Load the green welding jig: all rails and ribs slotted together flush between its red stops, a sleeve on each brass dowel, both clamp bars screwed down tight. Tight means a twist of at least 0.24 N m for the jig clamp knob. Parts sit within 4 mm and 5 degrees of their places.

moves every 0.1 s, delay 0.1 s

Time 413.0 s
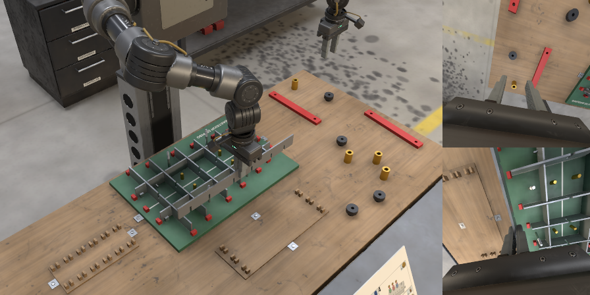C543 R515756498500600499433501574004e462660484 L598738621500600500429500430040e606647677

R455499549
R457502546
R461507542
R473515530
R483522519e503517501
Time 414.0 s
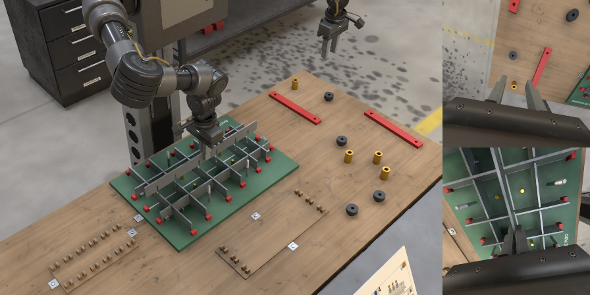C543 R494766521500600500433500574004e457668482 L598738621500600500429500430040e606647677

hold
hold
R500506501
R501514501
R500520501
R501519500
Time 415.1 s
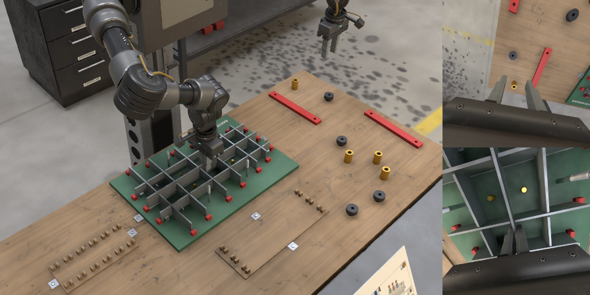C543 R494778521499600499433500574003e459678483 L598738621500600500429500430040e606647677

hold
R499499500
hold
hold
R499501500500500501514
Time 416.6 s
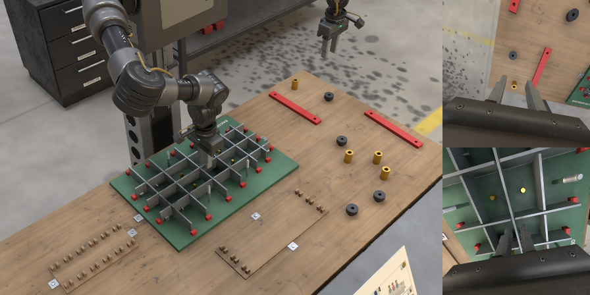C543 R494770521500600500433500574018e457672482 L598738621500600500429500430040e606647677

R500458500
R499469500
R500480500
R500489500
hold
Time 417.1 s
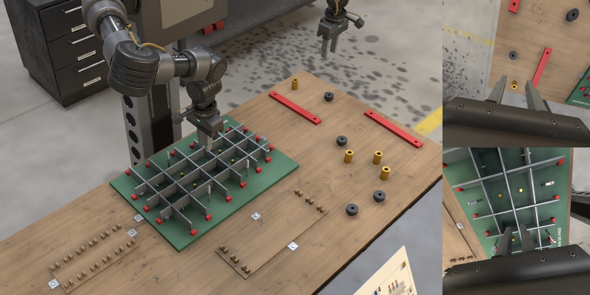C543 R494755521500600500433500574018e457660482 L598738621500600500429500430040e606647677

hold
hold
B501500497
B502500487
B504500473
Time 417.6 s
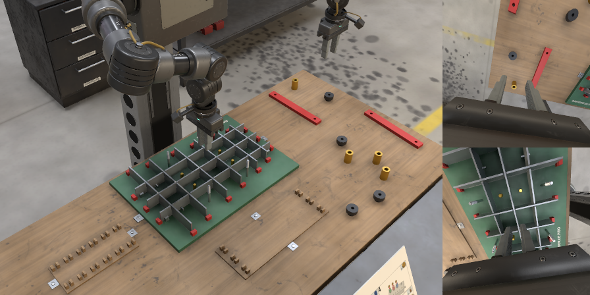C543 R493755521499600500434500575018e455660482 L598738619500600500428500431040e607647674

R499501498 L500500498 B507500459
R498501498 L499499497 B510500448
R498501498 L499500496 B512499439
B512499432
R499500500500501499500 B513499427
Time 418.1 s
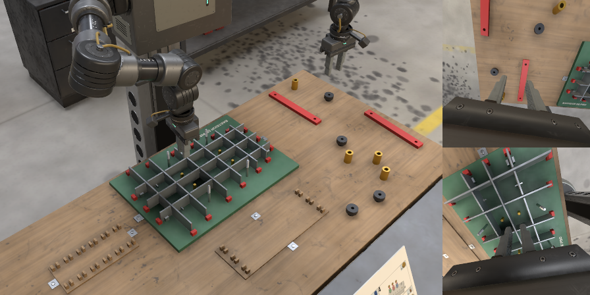C543 R473755511499600500450500587018e428660481 L596738586500600500415500447040e617647638

B513499426
B513499424
B512499428
B512499434
B510499444
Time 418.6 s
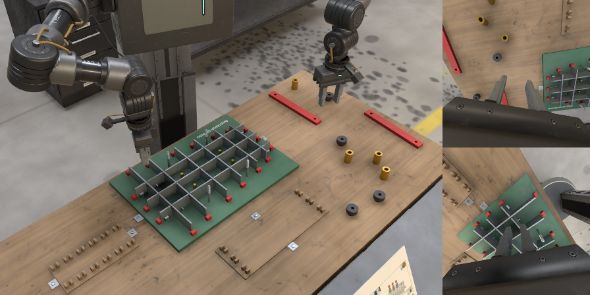C543 R446755505500600500475500597018e394660488 L584738545500600500404500471040e618647591

B508499455
R501499501 L501499502 B505500469
B502500483
hold
R502499501500499501500 L502500502
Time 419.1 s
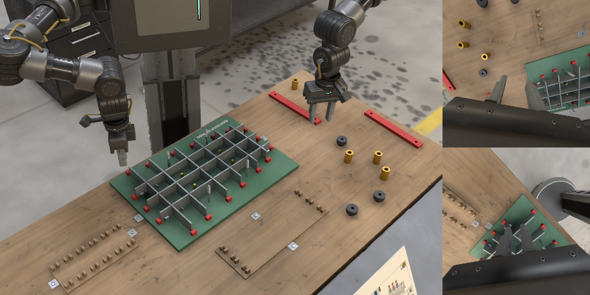C543 R436755505500600500485500599018e382660492 L577738531500600500402500480040e615647573

hold
L500500500
hold
hold
hold
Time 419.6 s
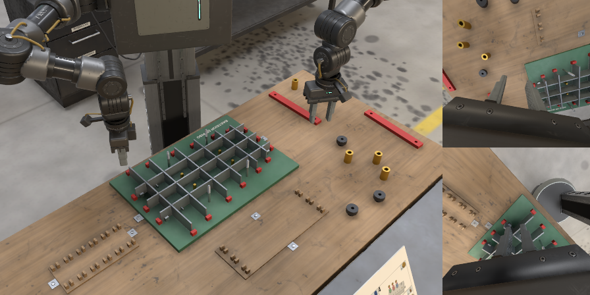C543 R436755505500600500484500599018e383660493 L577738532500600500402500480040e615647574

hold
hold
hold
hold
R491497498500495500532 L508503501500497500500
R481493495500490500500 L519507502500494500500
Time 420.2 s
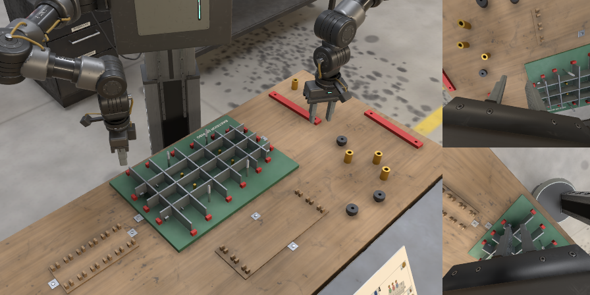C543 R436755505500600500484500599018e382660493 L577738532500600500402500480040e615647574

R465486491500481500500 L536512505500490500500
R453481488500475500500 L549516506500486500500
R445479486500470500500 L556519507500483500500
R443479485500470500500 L557520507500483499500e510512526
R446480486500471500500e448486532 L558520506500483499500
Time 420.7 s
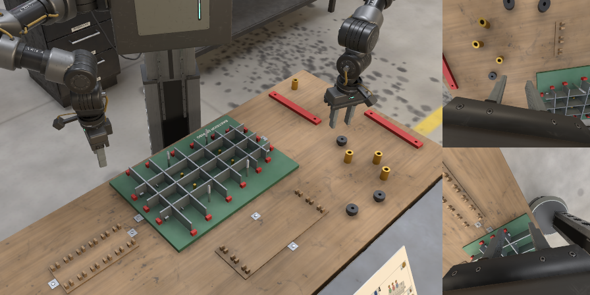C543 R415747500500600500448500585050e357654503 L599745534499600500409499459040e621654587

R451481486500473500500e458483531 L559520505499483499500
R460484489500477500500e470482526 L555520505499484499500
R468488491500482500500 L550521506500485499500e504517509
R478492494500488501500 L538522504500489499500
R486496496501493501500 L525522502500493499500
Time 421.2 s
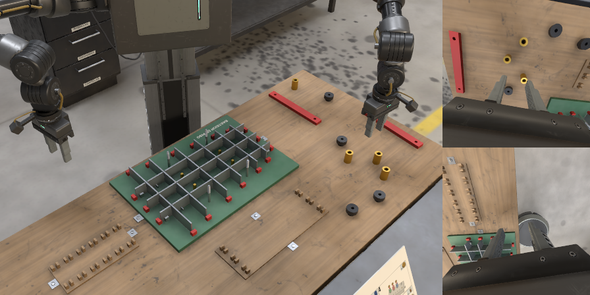C543 R394739494501600500419501558050e341648516 L625755537499600501423500436040e623661592

R494498498 L512518499499496499500
R497499499500499500500 L504513499
hold
L500502500
hold
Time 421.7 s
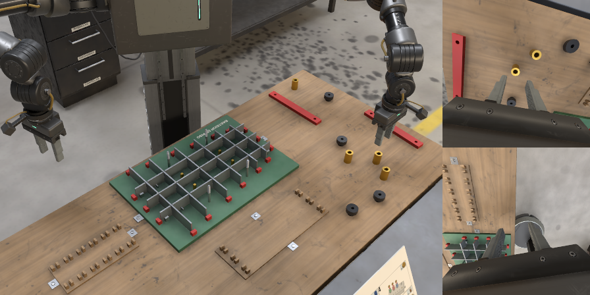C543 R392738493500600500416500555050e340648517 L630762537500600500426500432040e623663590

hold
hold
hold
L500509501
L500519501e500512496
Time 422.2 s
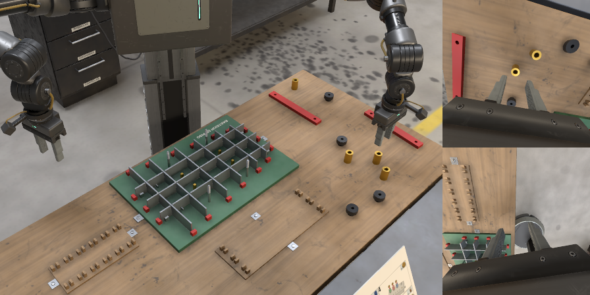C543 R392738493500600500416500555050e340648517 L630763537500600500426500432040e623664590

L501529501e498517494
L501533501500501500500
L501531501
L500526501
L500518500
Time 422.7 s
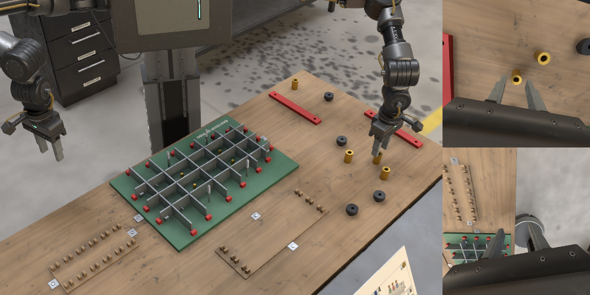C543 R392738493500600500416500555050e340647516 L630777538500600500426500433040e621672586

L500513500
hold
L500502500
hold
L500500500500500500460
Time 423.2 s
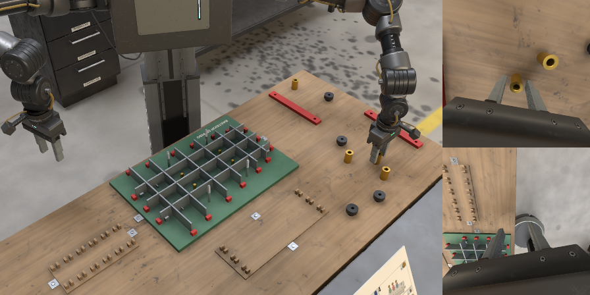C543 R392738493500600500416500555050e340647516 L630782538500600500426500433040e621674585

hold
hold
hold
hold
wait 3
L500488500
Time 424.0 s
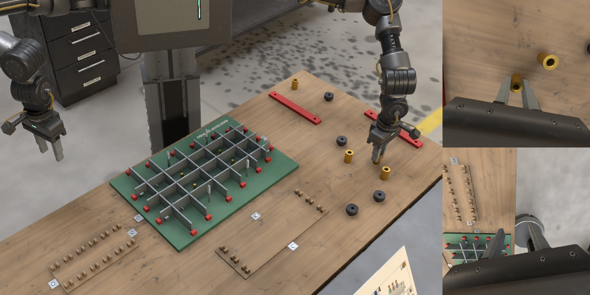C543 R392738493500600500416500555050e340647516 L630782538500600500426500433023e621674585

L500473500
L499452500
L493441499
L475447495
L454465490e499484496
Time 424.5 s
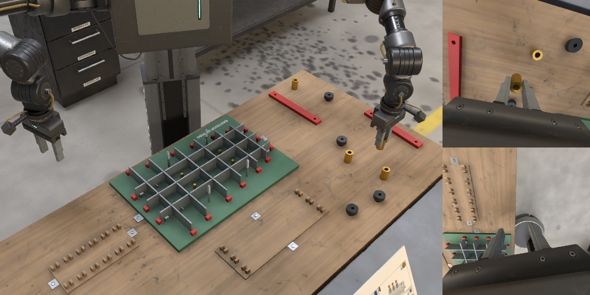C543 R392738493500600500416500555050e340647516 L627760537500600499426500433023e623665592

L439483485e496490483
L432494483e492493471
L430500484
L429500484
L428500485
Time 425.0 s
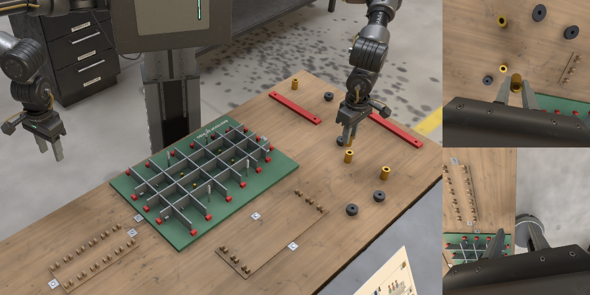C543 R392738493500600500416500555050e340647516 L594756529501600500426501433023e619662578

L430499484
R500500500 L429500484e472498448
L430500484
L430499484
L430499484500500501500
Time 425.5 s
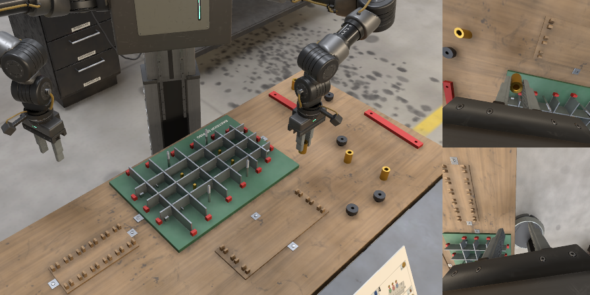C543 R392738493500600500416500555050e340648516 L559756521501600500426500433023e604662552

L430500484
L429499484e443495451
L430499484e439490455
L429499484e437492460
L430500484e438500467
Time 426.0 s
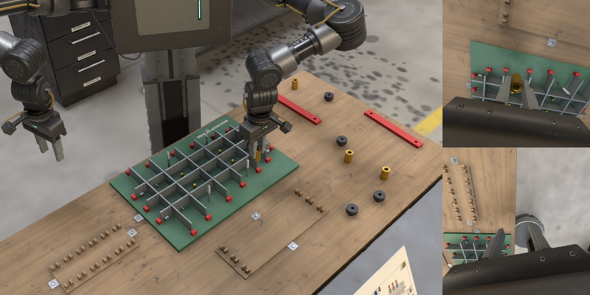C543 R392738493500600500416500555050e340648516 L524756513500600500426500433023e576661529

L431498484e437501472
L432499485e436503477
L436500486e439505483
L447507489e448509489
L459509490
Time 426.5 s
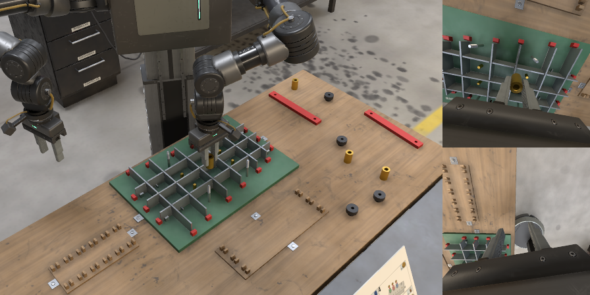C543 R392738493500600500416500555050e340648516 L492757505500600500426500433023e546663518

L477513494
L491512498
L499507500
hold
L501500500
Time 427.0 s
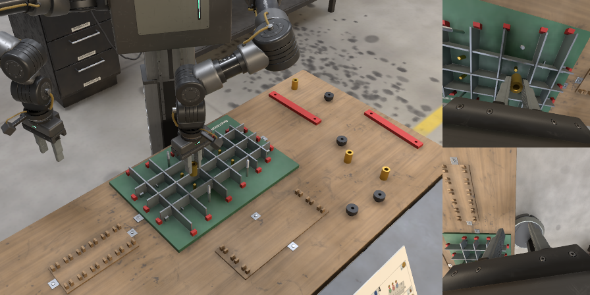C543 R392738493500600500416500555050e340647516 L486761504500600500426500433023e539666517

hold
hold
hold
hold
L501507501
L500516501
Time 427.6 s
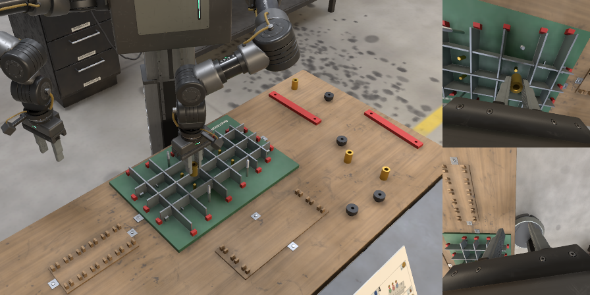C543 R392738493500600500416500555050e340647516 L486762504500600500426500433023e539667517

L500523500
L501524499
L501521500
L501517501
L500514501
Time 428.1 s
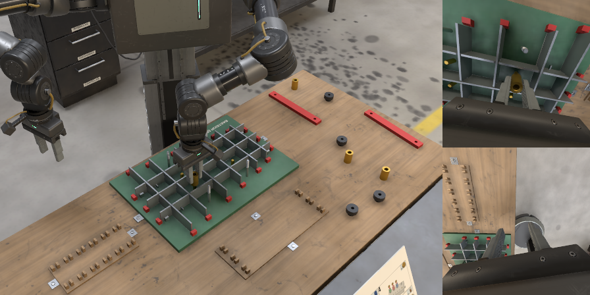C543 R392738493500600500416500555050e340647516 L486773504500600500426500433023e538675518

L500513501
L500511500
L500509500
L500505500
hold
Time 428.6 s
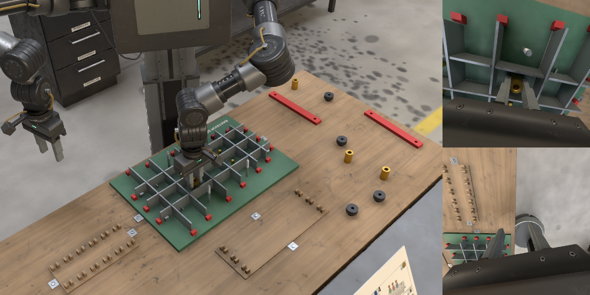C543 R392738493500600500416500555050e340647516 L486778504500600500426500433023e537679518

hold
L500501501500500500510
L500501501500500500509
hold
hold
L500493500
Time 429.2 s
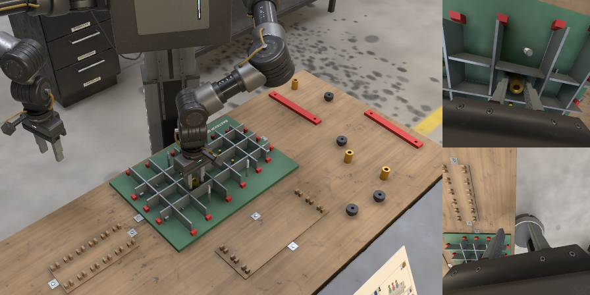C543 R392738493500600500416500555050e340647516 L486778504500600500426500433032e537679518

L500482500
L502465500
L505448500e510460497
L520448502500500500508
L542464505
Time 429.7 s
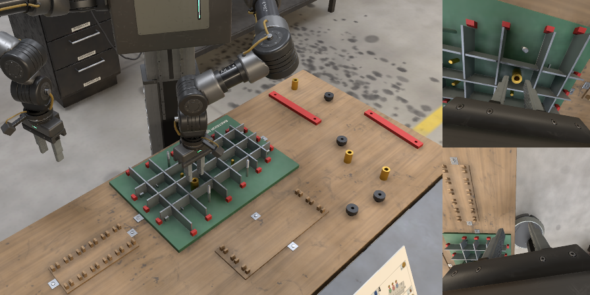C543 R392738493500600500416500555050e340648516 L487763504500600499426499433032e542666518

L562482507
L569495507
L572500507
L570501508e559495526
L570500509e556494530
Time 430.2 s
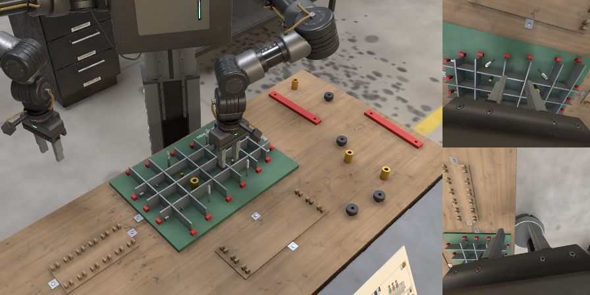C543 R392738493500600500416500555050e340648516 L518756507499600500426499433040e573661527

L568499509e553493533
L569499508
L570500508
L570500508
L569500508
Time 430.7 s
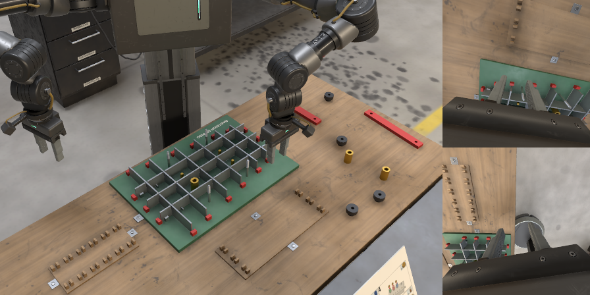C543 R392738493500600500416500555050e340648517 L553756512499600500426499433040e599659546

L568500508500499499500e531497538
L569500508e528496538
L570499507e525498537
L570500507e522500535
L570500508e517500530
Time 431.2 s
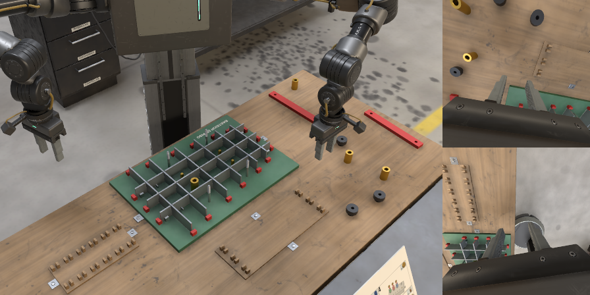C543 R392738493500600500416500555050e340648517 L588756515500600500426500433040e613658565

L569500508e513501525
L567500508e509501518
L564501507e506504512
L558504506e504511508
L545511505
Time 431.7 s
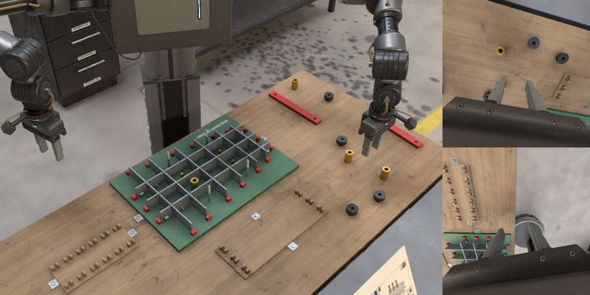C543 R392738493500600500416500555050e340648516 L621756519500600500426500432040e617660574

L530514503
L514514501
L504510500
L500505500
L499501500500500500500
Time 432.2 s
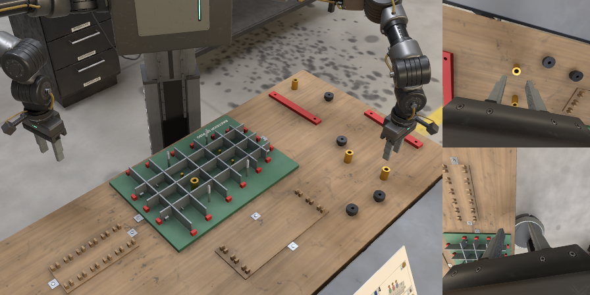C543 R392738493500600500416500555050e340648517 L632762521500600500426500432040e617664573

hold
hold
hold
L500509499
L500519499
L500529500
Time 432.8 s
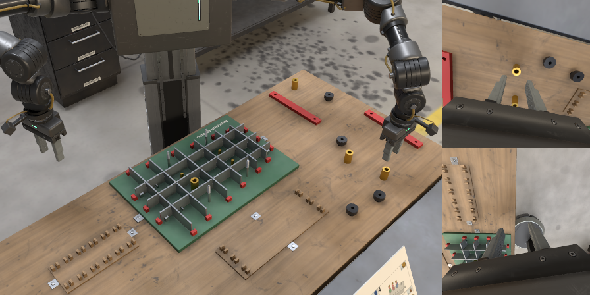C543 R392738493500600500416500555050e340648517 L632765520500600500426500433040e616667572

L500533499
L500532500
L500526500
L500519501
L500512500
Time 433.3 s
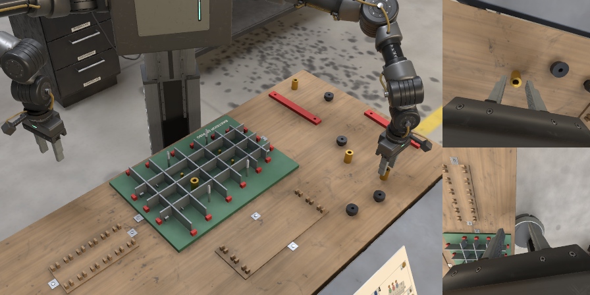C543 R392738493500600500416500555050e340648517 L632779520500600500426500432040e614675568

L499506500
hold
hold
L500500500500500500460
hold
hold
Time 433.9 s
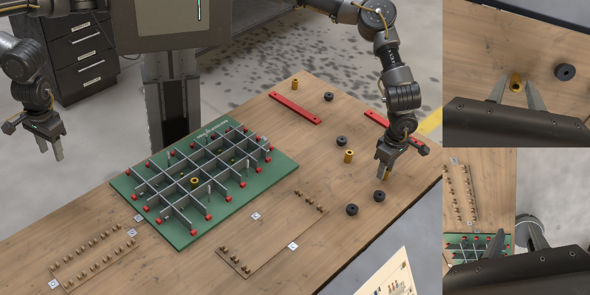C543 R392738493500600500416500555050e340648517 L632782520500600500426500432040e614676568

hold
hold
hold
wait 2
L500488500
L500474500
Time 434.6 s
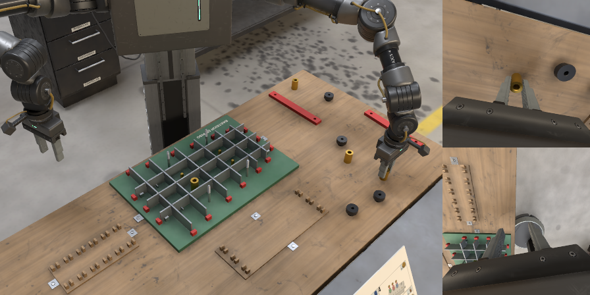C543 R392738493500600500416500555050e340648517 L632782520500600500426500433023e614676568

L500454500
L495443501e508465514
L477447499e505467512
L457462499
L441481498
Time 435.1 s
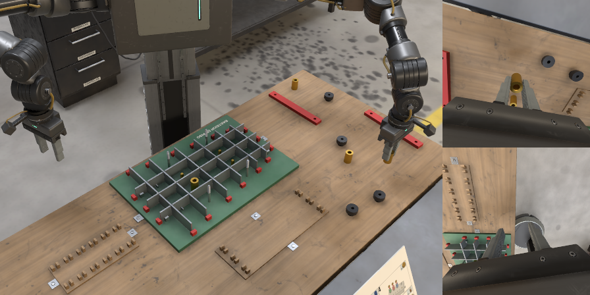C543 R392738493500600500416500555050e340648516 L626759520500600500426500432023e617662575

L433492497
L430499498
L430500498e490497479
L430500498
L430500498
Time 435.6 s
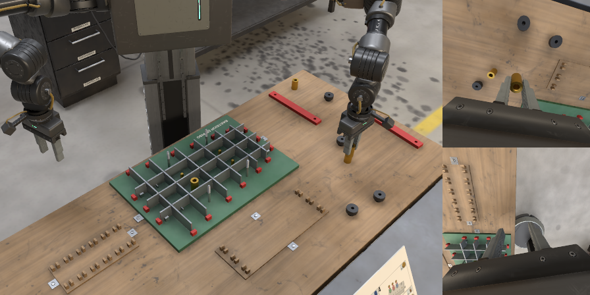C543 R392738493500600500416500555050e340647516 L594756519500600500426500432023e614660567

L429501498
L430500498
L431499498e469501459
L430499498e462500456
L431499498e457501456
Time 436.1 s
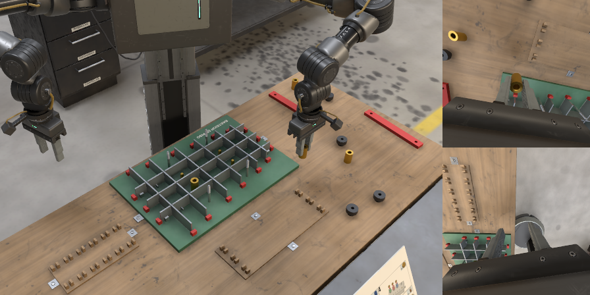C543 R392738493500600500416500555050e340648516 L559756518500600500426500432023e600661548

L429499498e452501456
L431500498
L431500497
L430500498e438494464
L430499498e433491468
